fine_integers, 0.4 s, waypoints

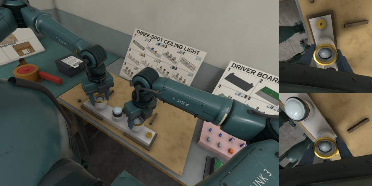R 353 -96 82, 0 0 -100, 91 -41 0, 53. L 355 94 82, 0 0 -100, 91 -41 0, 53. Base. Camera 87 -194 512, 66 28 -70, 49 -86 13
35324,-9602,8152,26362,17088,24,5315,35487,9421,8247,-26345,-17081,-45,5336,0,0,0

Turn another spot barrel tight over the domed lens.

35324,-9599,8152,30835,5902,11,5015,35479,9419,8228,-30836,-6023,-58,5100,-16,0,-1
